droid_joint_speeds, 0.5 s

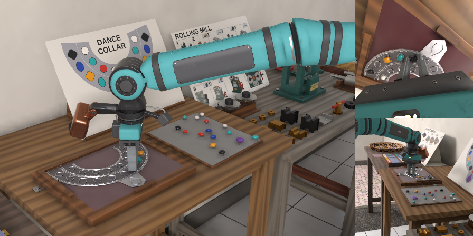R joints -22 20 85 0 75 -4, 795 291 858, 0 0 -100, -44 90 0, 20. Camera 255 1126 1450, 40 -81 -43, -89 -45 1

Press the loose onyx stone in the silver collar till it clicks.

[0.00, -0.01, -0.04, 0.00, 0.05, 0.00, 0.82]
